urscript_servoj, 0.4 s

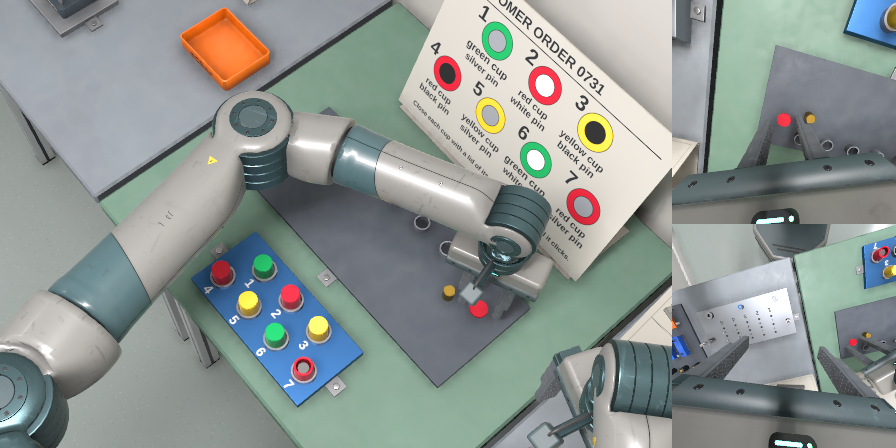R joints 102 5 -83 69 -81 102 -115, 662 38 216, 0 0 -100, 0 100 0, 128. L joints 86 42 -86 85 87 -91 89, 684 299 33, -1 0 -100, -72 70 0, 42. Torso joints 622. Camera 323 -109 1267, 14 43 -89, 96 -30 1
servoj([1.7885, 0.0949, -1.4557, 1.2042, -1.4173, 1.7723, -2.0042]) # right
rq_move(0) # right
servoj([1.5072, 0.7317, -1.5012, 1.4776, 1.5198, -1.5949, 1.5452]) # left
rq_move(170) # left
set_torso([0.622])

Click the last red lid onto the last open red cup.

servoj([1.7881, 0.0946, -1.4559, 1.2029, -1.4173, 1.7723, -2.0049]) # right
servoj([1.4940, 0.7327, -1.5037, 1.4779, 1.5099, -1.5816, 1.5444]) # left
